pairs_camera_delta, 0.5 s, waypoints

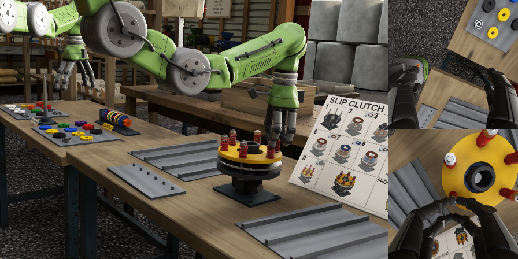R 215 31 1104, -6 97 22, -10 -23 97, 10, tips 17 -13 146, 18 13 146, -18 4 145, -18 -5 145. L -438 -164 1588, -5 97 22, 46 -18 87, 126, tips 19 74 147, 18 -74 147, -18 -74 146, -18 74 147. Base. Camera 1250, 6 -97 -22

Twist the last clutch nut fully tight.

R: position x=+0 y=+1 z=-2 rotation rx=-0.5 ry=+9.1 rz=+1.6 grip=-10 thumb thumb_x=+1 thumb_y=+32 thumb_z=-19 index index_x=-2 index_y=-43 index_z=-30 middle middle_x=+0 middle_y=-40 middle_z=-33 ring ring_x=+0 ring_y=+39 ring_z=-32 | L: position x=+0 y=+0 z=+0 thumb thumb_x=+0 thumb_y=-1 thumb_z=+1 index index_x=+0 index_y=+1 index_z=+0 middle middle_x=+0 middle_y=+0 middle_z=+0 ring ring_x=+0 ring_y=+1 ring_z=-1 | base forward=+0 left=+0 turn_left=+0.0
